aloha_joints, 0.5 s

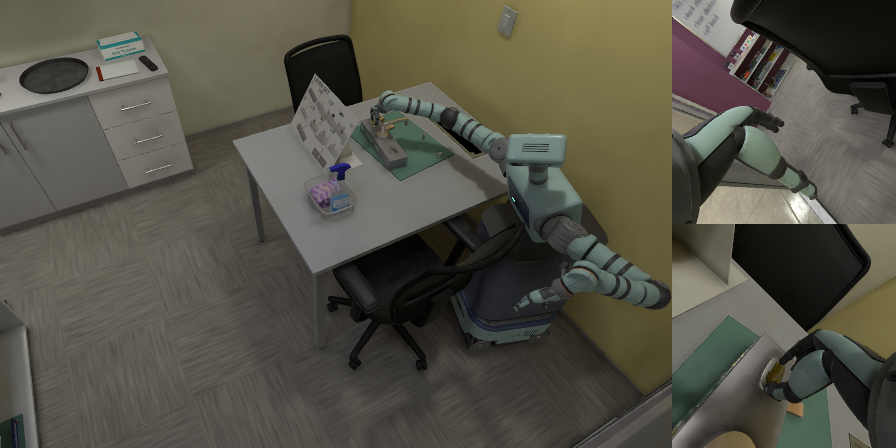R joints 64 83 -25 55 77 -101 95, 579 -690 89, 0 -1 -100, 20 -98 1, 19, tips 13 18 104, 13 63 105, 5 36 63. L joints -49 65 94 133 127 -87 39, 325 457 174, 0 0 -100, -100 0 0, 81, tips 13 10 103, 18 -89 104, 3 -89 105. Torso joints 83. Base. Camera 1088 1104 1440, -12 -65 -75, -99 16 2
[-0.863, 1.133, 1.634, 2.328, 2.213, -1.526, 0.678, 1.00, 0.013, 0.010, 0.103, 0.018, -0.089, 0.104, 0.003, -0.089, 0.105, 1.121, 1.443, -0.441, 0.965, 1.346, -1.769, 1.662, 0.23, 0.013, 0.018, 0.104, 0.013, 0.063, 0.105, 0.005, 0.036, 0.063, 0.083, 0.000, 0.000, 0.000]

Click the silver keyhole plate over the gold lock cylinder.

[-0.863, 1.129, 1.640, 2.328, 2.219, -1.528, 0.676, 1.00, 0.013, 0.010, 0.103, 0.018, -0.089, 0.104, 0.003, -0.089, 0.105, 1.218, 1.484, -0.413, 0.988, 1.417, -1.952, 1.688, 0.15, 0.013, 0.024, 0.104, 0.013, 0.056, 0.105, 0.005, 0.037, 0.062, 0.083, 0.000, 0.000, 0.000]
